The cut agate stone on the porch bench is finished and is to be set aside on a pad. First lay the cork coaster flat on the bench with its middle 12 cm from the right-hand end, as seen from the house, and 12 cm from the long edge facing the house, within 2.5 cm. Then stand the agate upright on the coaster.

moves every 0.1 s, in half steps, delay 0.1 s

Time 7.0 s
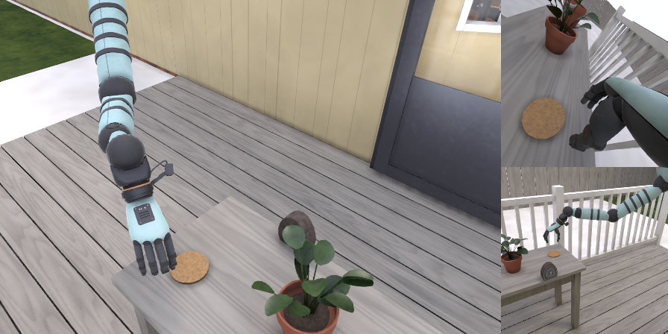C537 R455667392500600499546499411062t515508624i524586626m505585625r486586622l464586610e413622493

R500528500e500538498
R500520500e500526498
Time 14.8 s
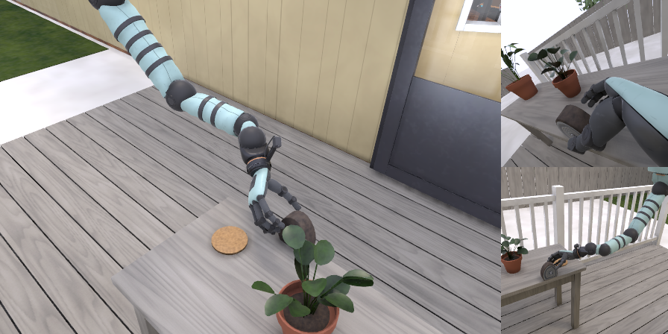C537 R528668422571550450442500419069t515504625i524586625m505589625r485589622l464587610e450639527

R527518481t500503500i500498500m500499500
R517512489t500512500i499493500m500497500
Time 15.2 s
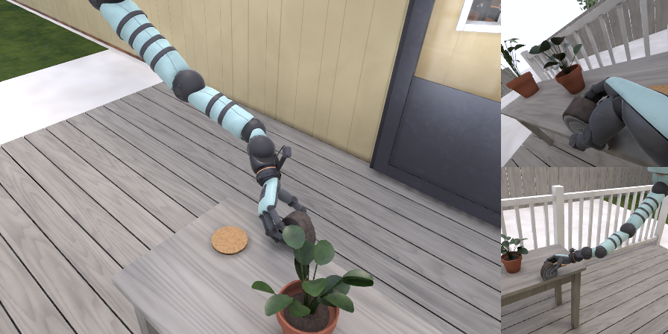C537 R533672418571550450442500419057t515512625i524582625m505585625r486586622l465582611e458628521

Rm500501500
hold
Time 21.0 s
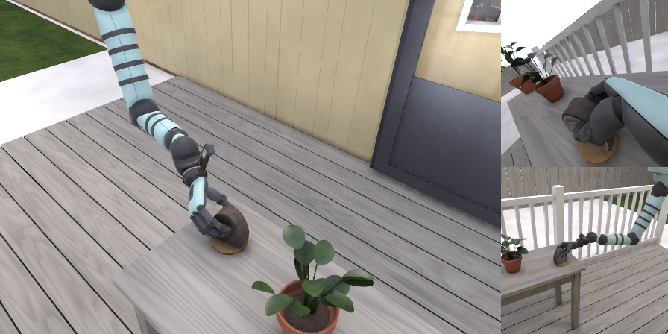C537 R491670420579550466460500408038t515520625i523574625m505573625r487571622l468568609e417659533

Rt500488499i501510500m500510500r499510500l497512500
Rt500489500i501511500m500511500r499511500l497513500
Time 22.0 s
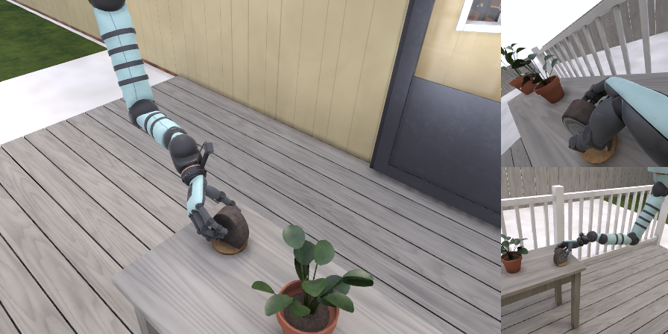C537 R490668421579550466460500408067t515506625i524587626m505588625r486587622l463588609e417659534

R462450516
R455440519l500501500
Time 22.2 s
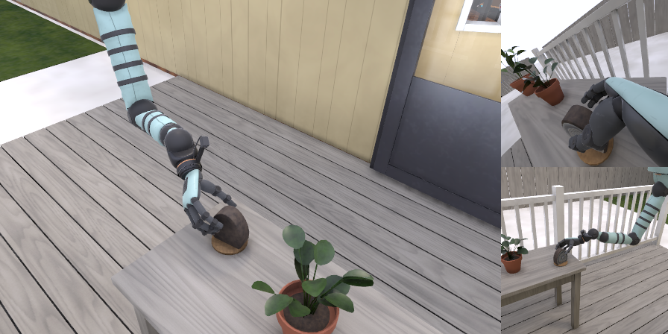C537 R487664422579550466460500408067t515506625i524587626m505588625r486587622l464587610e415660535

R457440519
R464448516
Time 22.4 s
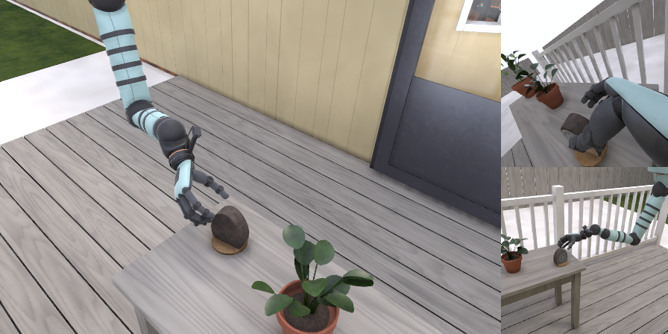C537 R482657424579550465460500408067t515506625i524587626m505588625r486587622l464587610e413661536

R473460512
R482474508
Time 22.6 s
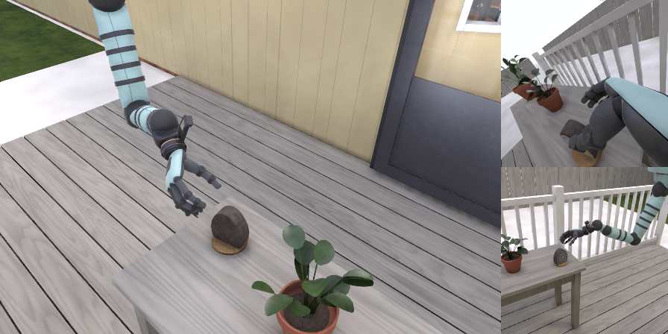C537 R478651426579550465460500408067t515506625i524587626m505588625r486587622l463588610e411661537

R489486504
R496494501
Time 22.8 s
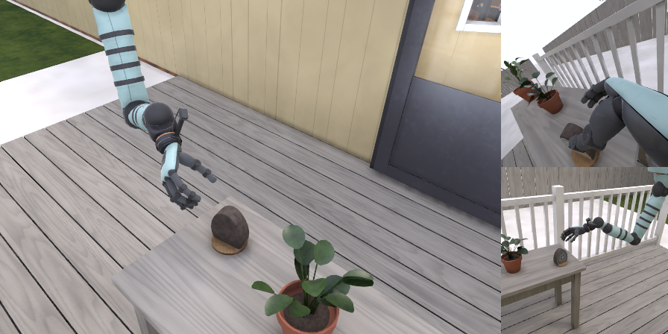C537 R475648427579550466460500408067t515506625i524587626m505588625r486587622l463587610e411661537

hold
hold
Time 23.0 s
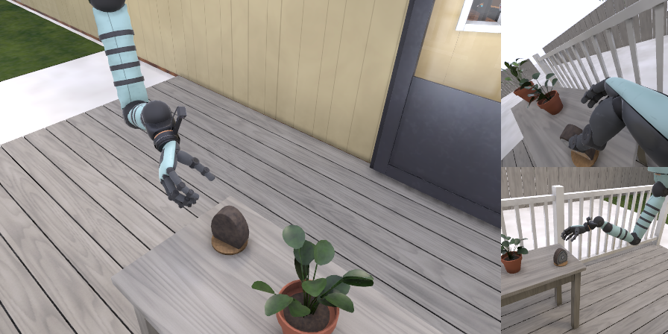C537 R475647428579550466460500408067t515506625i524587626m505588625r486587622l463587610e410661537

hold
hold
R500500502
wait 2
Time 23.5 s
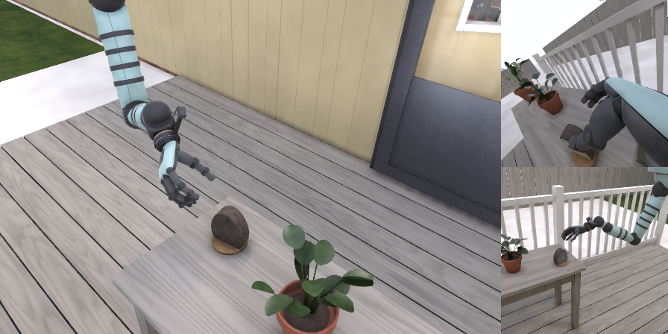C537 R475647428579550466460500408067t515506625i524587626m505588625r486587622l463587610e410662537

hold
hold
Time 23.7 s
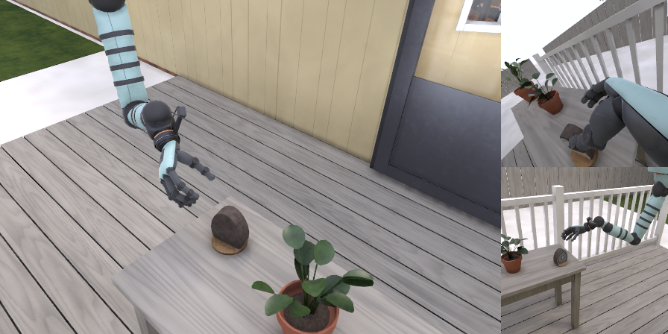C537 R475647428579550466460500408067t515506625i524587626m505588625r486587622l463587610e410662537

hold
hold
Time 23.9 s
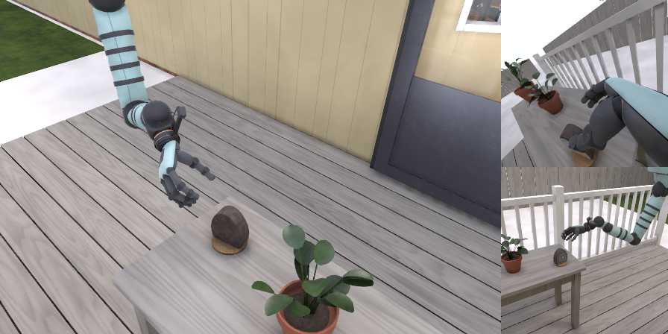C537 R475647428579550466460500408067t515506625i524587626m505588625r486587622l463587610e410662537

hold
hold
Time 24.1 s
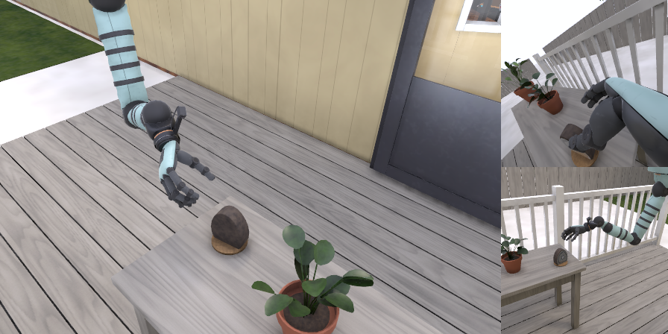C537 R475647428579550466460500408067t515506625i524587626m505588625r486587622l463587610e410662537

hold
hold
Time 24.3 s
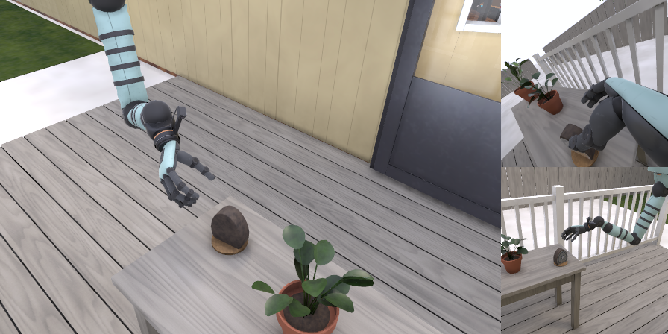C537 R475647428579550466460500408067t515506625i524587626m505588625r486587622l463587610e410662537

done
